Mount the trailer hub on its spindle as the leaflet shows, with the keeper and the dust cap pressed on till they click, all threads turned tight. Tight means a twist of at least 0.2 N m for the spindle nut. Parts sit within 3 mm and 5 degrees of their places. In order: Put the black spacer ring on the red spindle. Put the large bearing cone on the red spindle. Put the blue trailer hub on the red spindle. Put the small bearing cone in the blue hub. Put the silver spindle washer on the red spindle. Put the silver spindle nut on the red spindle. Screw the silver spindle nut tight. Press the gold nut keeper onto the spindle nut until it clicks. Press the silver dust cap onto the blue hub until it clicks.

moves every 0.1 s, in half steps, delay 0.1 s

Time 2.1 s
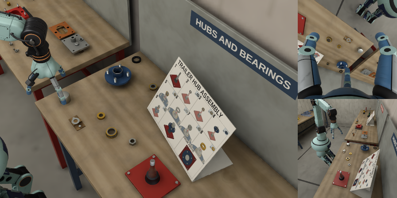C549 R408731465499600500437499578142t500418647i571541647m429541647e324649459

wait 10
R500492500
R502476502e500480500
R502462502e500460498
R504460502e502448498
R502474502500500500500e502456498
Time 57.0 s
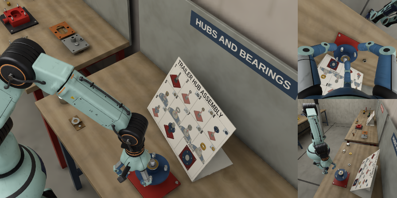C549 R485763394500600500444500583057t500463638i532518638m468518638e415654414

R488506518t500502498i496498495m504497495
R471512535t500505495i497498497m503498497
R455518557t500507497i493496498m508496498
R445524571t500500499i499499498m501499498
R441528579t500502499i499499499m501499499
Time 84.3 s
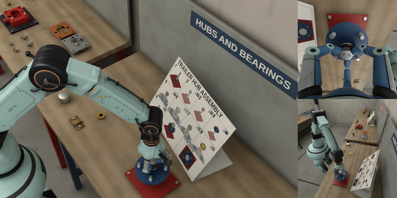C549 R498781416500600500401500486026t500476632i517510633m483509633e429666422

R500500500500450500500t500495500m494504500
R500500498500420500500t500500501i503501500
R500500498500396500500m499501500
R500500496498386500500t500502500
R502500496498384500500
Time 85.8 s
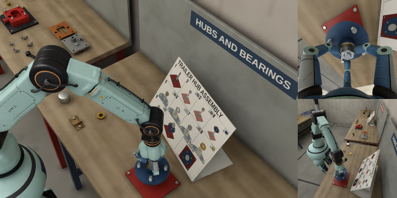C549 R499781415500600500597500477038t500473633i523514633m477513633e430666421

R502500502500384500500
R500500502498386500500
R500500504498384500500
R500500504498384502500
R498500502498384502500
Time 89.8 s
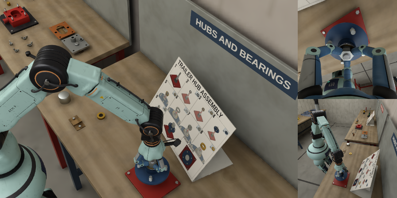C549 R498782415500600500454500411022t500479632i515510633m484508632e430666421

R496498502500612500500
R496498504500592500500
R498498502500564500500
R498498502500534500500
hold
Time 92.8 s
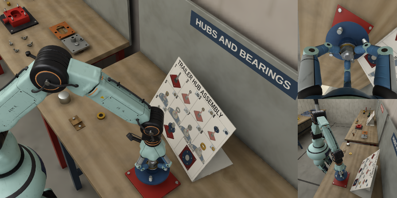C549 R499782416500600500579500562038t500473633i524514633m476514632e430666421

R498500502498384500500
R498500502498384502500
R498500502500384502500
R498500502500386500500
R498500500500410500500
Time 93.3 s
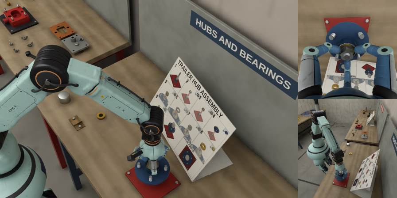C549 R499782416500600500481500598038t500473633i524514633m476514632e430666422

R498500500500436500500
R500500500500466500500
R500500500
hold
R500500500500500500500
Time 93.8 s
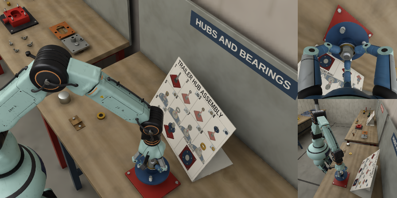C549 R498782416500600500435500576038t500473633i524514633m476514632e430666422

hold
Rt500505500i496497500m504498500
R500500500500502500500
R500500500500504500500i496497500m504498500
Rt500500499i496498500m504497500
R500500500500506500500t500498500i496498500m504497500
R500500500500526500500i496498500m504497500
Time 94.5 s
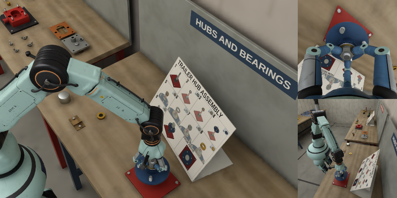C549 R498782416500600500437500577029t500477633i519511633m481511632e430666422

R500500500500550500500i499500500m504498500
R502500500500580500500t500504498i495498497m504498497
R504500500500604500500t500512494i485492490m514492490
R504500498500612500500t500518489i477487481m521487481
R502500498500614500500t500519488i476486478m523486479
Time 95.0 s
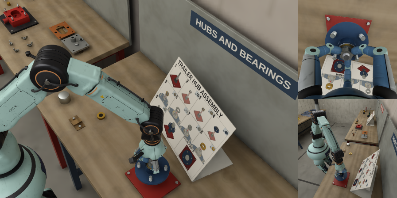C549 R498782417500600500490500599024t500477632i517509632m484510632e430666422

R502500496500616498500
R502498496500618498500t500517489m525488479
R502498494502618500500i479483479
R502498494502616500500m525489479
R500498494502616498500
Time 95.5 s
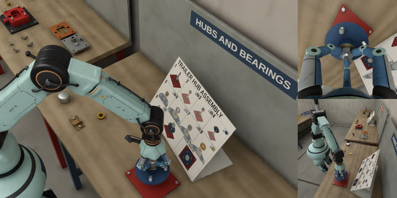C549 R499782416500600500584500555022t500479632i514511632m483508632e430667422

R498498494502616498500
R498498494500616500500
R496498494500616500500
R496498494502616498500
R494498496502618498500i479482478m525490479
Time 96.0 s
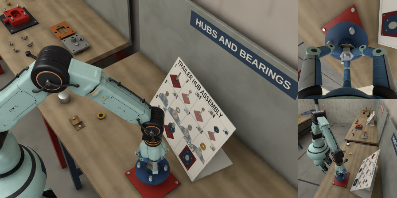C549 R499782416500600500587500451022t500479632i515511632m484508632e430666422

R494498496500616500500
R494498498500616500500
R494498498500616500500
R494498500500616500500m525491479
R494498500500618500500
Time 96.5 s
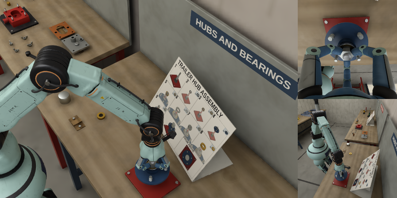C549 R498782415500600500496500400022t500479632i515511632m484508632e430666421

R494498502500614498500
R496498502500616498500
R496498502500612500500i479482478m526492479
R498498502500590500500
R498500502500564500500
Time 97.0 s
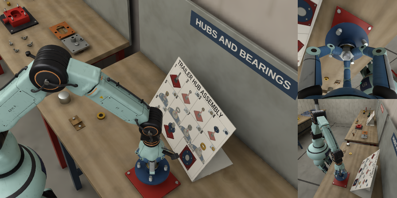C549 R498782416500600500410500457022t500479632i515511632m484508632e430666422

R498498502500536500500
hold
hold
R498498500500498500500t500513491i483485484m519492485
R498498500500496500500t500505498i494494496m508498496
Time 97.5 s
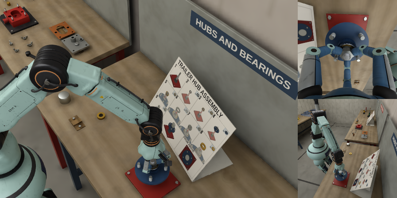C549 R498782416500600500401500487022t500479632i515511632m484509632e430666422

R498498500500496500500t500499500i501500500m499500500
R498500500500492500500t500497500i503502500m497502500
R498500500500474500500t500495500i504503500m496503500
R500500500500450500500t500494500i507504500m493505500
R500500498500420500500i506502500
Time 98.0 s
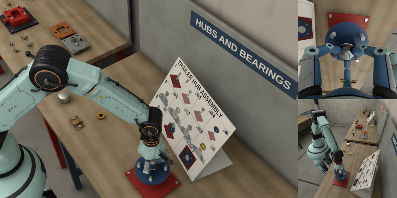C549 R498782416500600500403500477029t500475632i518512633m482510632e430666422

R500500498500396500500t500499500m497502500
R500500498500386500500t500502500i501500500
R502500496498384500500
R502500496498384500500
R502500498500384500500
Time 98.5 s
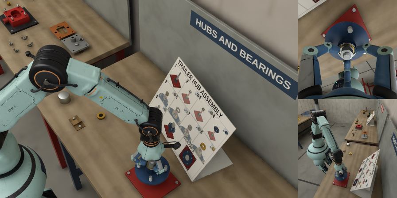C549 R498782415500600500461500408038t500472632i523514633m477513632e430666421

R502500500500384502500
R502500500498384502500
R504500500500384500500
R504500500500382500500
R502500500500384500500
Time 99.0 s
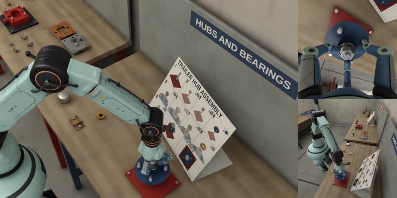C549 R498782415500600500564500423038t500473632i523514633m477513632e430666421

R502500502500384500500
R502500502500384500500
R502500502498384500500
R502500502498384500500
R500500502498384500500
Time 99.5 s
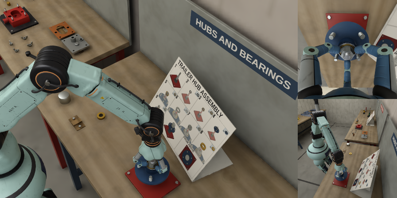C549 R499782416500600500597500523038t500473632i523514633m477513632e430666421

R500500502500382502500
R500500504500386502500
R498500502498384500500
R496500502498382500500
R498500502500384500500
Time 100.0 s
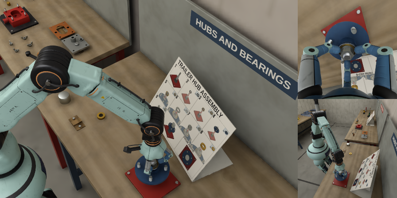C549 R499782416500600500525500597038t500473632i523514633m477513632e430666422

R498500502500388500500
R498500500500410500500
R498500500500436500500
R500500500498466500500
R500500500
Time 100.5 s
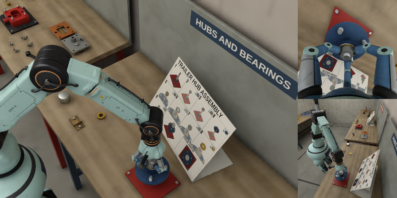C549 R498782416500600500439500580038t500473632i523514633m477513632e430666422

hold
hold
R500500500500502500500t500505500i496497500m504498500
R500500500502504500500
R500500500502504500500i496497500m504498500
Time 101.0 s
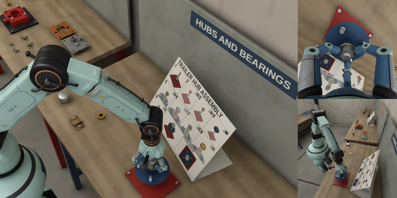C549 R498782416500600500436500577033t500476632i522513633m479512632e430666422

R500500500500504500500t500498500i496497500m504498500
Rt500498500i495497500m504498500
R500500500500508500500m504498500
R500500500500526500500i500500499m504498500
R502500500500548500500t500504499i495497497m504497498
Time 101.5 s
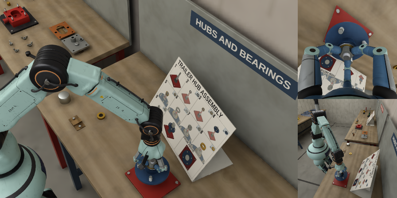C549 R498782416500600500442500581026t500475633i517509633m483510633e430666422

R504500500500578500500t500512494i485492489m513492490
R504500498500604500500t500518489i476487481m521487481
R504500498500614500500t500519488i475486478m523486479
R504500496502616500500t500518488m524486478
R504498496502616498500m525488479
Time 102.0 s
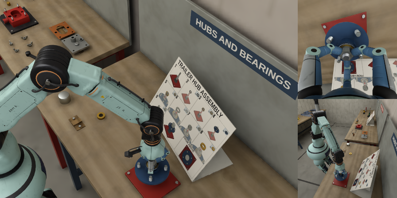C549 R499782417500600500523500597022t500478632i514510632m483508632e430666422

R502498496500616500500
R502498494500616500500i478484478m525488478
R500498494502616500500
R500498494502616498500
R498498494500616498500
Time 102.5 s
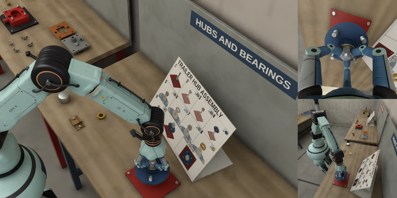C549 R499782416500600500597500524022t500479632i515511632m484509632e431667422

R498498494500616500500
R496498494502614500500i478483478m525489478
R494498494502618498500
R494498494500616498500
R494498496500616500500
